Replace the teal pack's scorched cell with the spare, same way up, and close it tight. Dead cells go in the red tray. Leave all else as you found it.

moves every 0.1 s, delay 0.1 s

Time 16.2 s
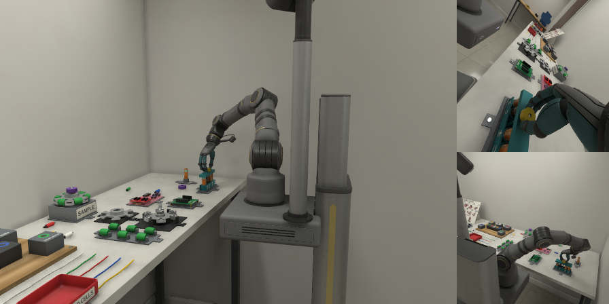C510 R475589657499600500446500416019t512522604i520554605m506555605e532516619

R499499500500442499500
R499499499500451499500
R499499499500468499500
hold
hold
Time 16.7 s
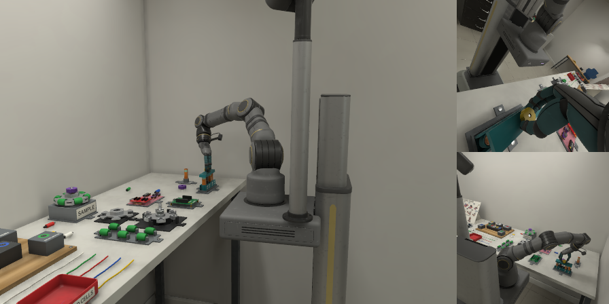C510 R475589657500600500514500401019t512522604i520554605m506555605e520526625

Rt503523492
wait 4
R499498499
hold
hold
hold
Rt502518495i499492498m499491497
R500499500500501500500t501506499i500497499m500497499
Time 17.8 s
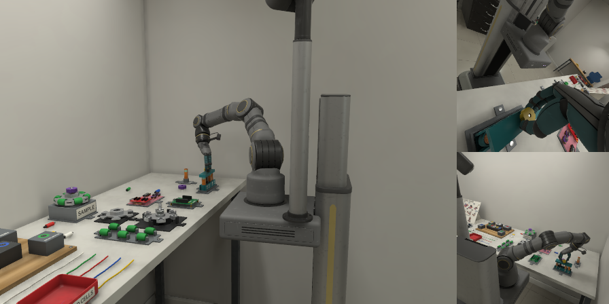C510 R475589656500600500516500401019t512522604i520554605m506555605e519526625

R500499500500503500500t500499500i500501500m500501500
R500499500500507500500t500499500
R499499500500515500500t500499500i499502500m500502500
R499499500500525500500t500498500i500502500m500502500
R500499500500540500500t500495500i500506500m500506500
